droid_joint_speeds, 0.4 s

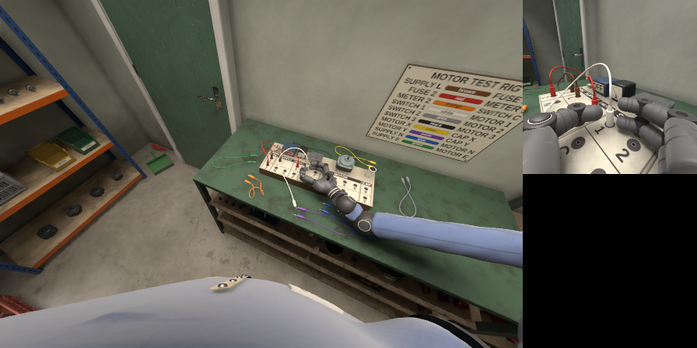R joints 54 55 -106 115 41 -15 146, 743 -109 80, 80 60 -10, 59 -80 -5, 20, tips 0 -22 158, 15 21 160, -15 21 160. Torso joints 786. Base. Camera 129 7 754, 60 12 -79, 19 -98 -1

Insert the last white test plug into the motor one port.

[0.04, 0.16, -0.08, 0.15, 0.01, 0.07, -0.03, 0.87, 0.000, 0.000, 0.000, 0.000, 0.000, 0.000, 0.000, 0.000, 0.000, -0.002, 0.000, 0.000, 0.000]
